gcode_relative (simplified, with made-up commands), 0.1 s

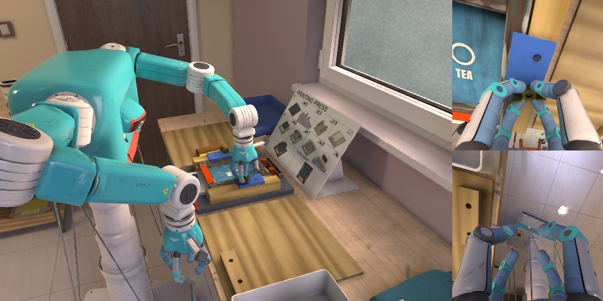R 272 -441 122, 0 0 -100, -94 34 0, 40, tips 0 -27 123, 27 0 123, 0 27 123, -27 0 123. L 459 -50 87, 0 0 -100, 93 -36 0, 13, tips 0 14 122, 12 0 123, 0 -12 123, -15 0 122. Base. Camera 321 -985 703, 8 87 -48, 99 -11 -3

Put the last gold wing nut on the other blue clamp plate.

T1 G91 G1 X0.0 Y0.0 Z0.0 A0.0 B0.0 C0.0 S40.5
T2 G91 G1 X0.0 Y0.0 Z0.0 A0.0 B0.0 C-0.2 S0.0
T2 M100 (thumb) 0.0 4.6 2.4
T2 M100 (index) 4.5 -1.0 2.5
T2 M100 (middle) 0.5 -4.9 2.9
T2 M100 (ring) -5.5 -1.0 3.5
